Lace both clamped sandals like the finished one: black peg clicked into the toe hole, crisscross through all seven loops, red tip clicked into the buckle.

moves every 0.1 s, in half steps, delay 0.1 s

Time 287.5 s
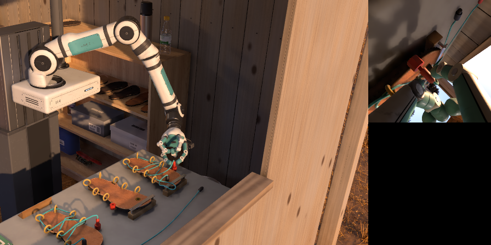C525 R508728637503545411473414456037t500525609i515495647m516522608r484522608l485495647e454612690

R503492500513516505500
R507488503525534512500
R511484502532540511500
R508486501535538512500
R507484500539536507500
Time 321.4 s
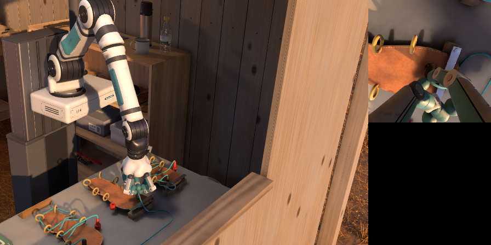C525 R478727579501600501525501403037t500526609i508498646m516522608r484521608l491499647e437581623

R497508500l505499497
R497510500i497500498l508498496
R496514501i495500497l510498495
R496516501i493500497l513498494
R496518501i490501496l514498493
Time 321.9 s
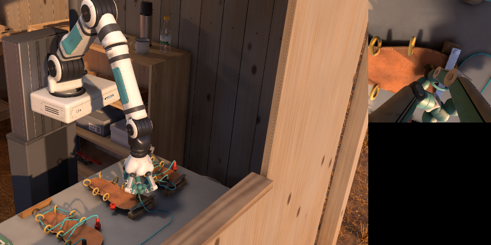C525 R478727579501600500524500403037t500526609i509497646m516522608r484522608l492497646e438582623

R497518500i487502494l515499493
R497516500i486504493l515502492
hold
hold
R497514500
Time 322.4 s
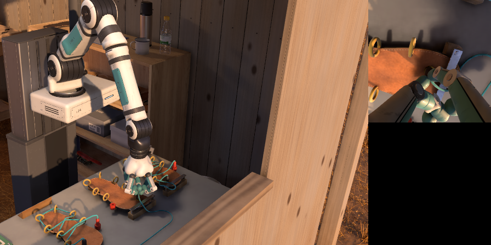C525 R478728579501600500524500403037t500526609i509497647m516522608r484521608l493497647e438582622

R499516498
R499518498
hold
hold
R499514498
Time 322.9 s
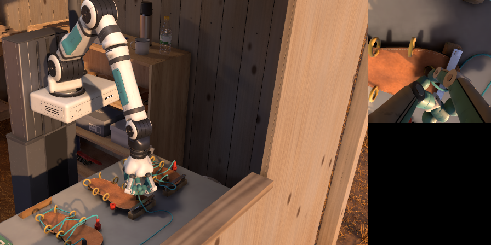C525 R478728579501600500524500403037t500526609i509498647m516522608r484522608l493497647e438582622

R499508498
R499504498
R499500498
R497494500
R497490500i495500496l502501497
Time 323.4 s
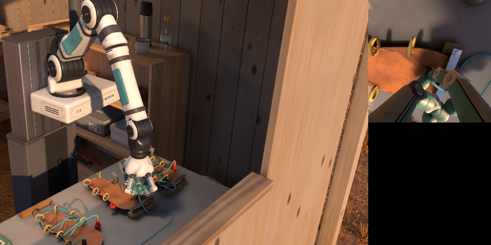C525 R478728579501600500524500403037t500526609i508498647m516522608r484521608l493497647e438582623

Rl500501498
Ri496500497l500502498
Ri499500499l501501499
Rl501500500
Ri509497501l492497501
Rl492497501
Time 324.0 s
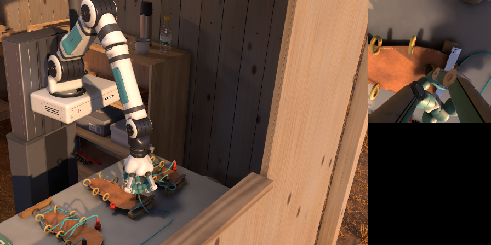C525 R478727579501600500524500403037t500526609i507498645m516522608r484521608l493498645e438581623

hold
hold
hold
hold
hold
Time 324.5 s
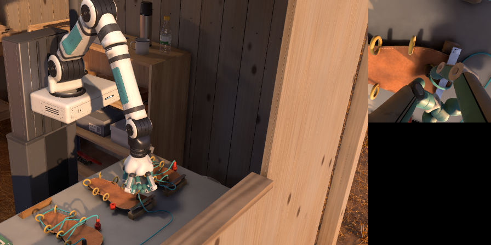C525 R478727579501600500524500403037t500526609i515495646m516522608r484522608l485495646e438581623

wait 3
R502486503
R505476507
R503482508
hold
hold
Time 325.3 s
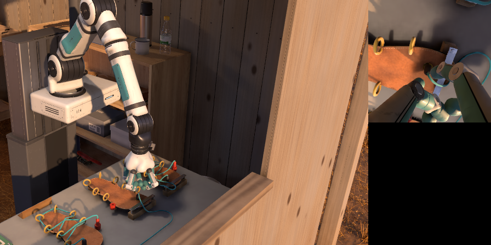C525 R479724580501600500524500403037t500526609i515495646m516522608r484521608l485495646e437580625

hold
R516482501500502500500t500499499
R537466504500508497500
R554466504501514494500
R562478505501522492500t500500499
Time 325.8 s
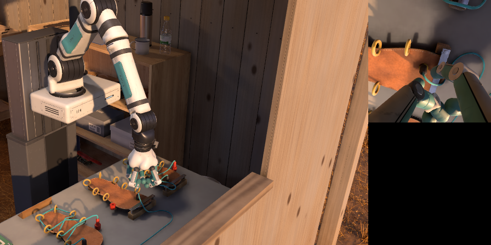C525 R484720580502600500521500402037t500525608i515495646m516522608r484521608l485495646e438579627

R575488506502530489500
R585494506501538487500t500500501
R599496509500544483500
R610496511498548480500
R616498512495552479500t500500499
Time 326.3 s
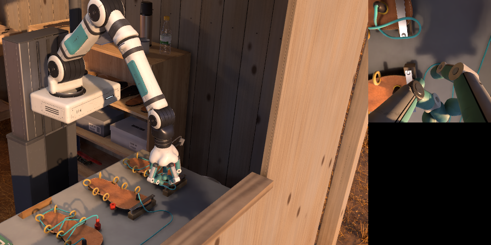C525 R508718582514599498488500401037t500525608i515495646m516522608r484521608l485495646e446583629

R618498512495554479500
R617498513493552480500t500500498
R613498511493550483500t500500499
R613508511491546484500
R610522511490542485500t500500501
